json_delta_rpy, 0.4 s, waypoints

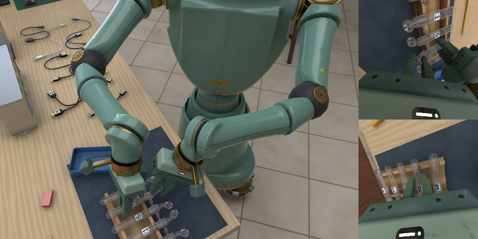R 666 -177 836, 36 -4 -93, -74 -63 -25, 17. L 611 -105 851, 23 -47 -85, 17 -84 51, 16. Camera 957 13 1527, -65 -12 -75, -19 98 0

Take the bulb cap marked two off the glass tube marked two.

{"right": {"position": {"x": 0.1, "y": -0.4, "z": 0.1}, "grip": 0.00}, "left": {"position": {"x": -7.2, "y": 8.3, "z": -0.7}, "rotation": {"roll": 0.0, "pitch": -0.1, "yaw": 0.0}, "grip": 0.00}}
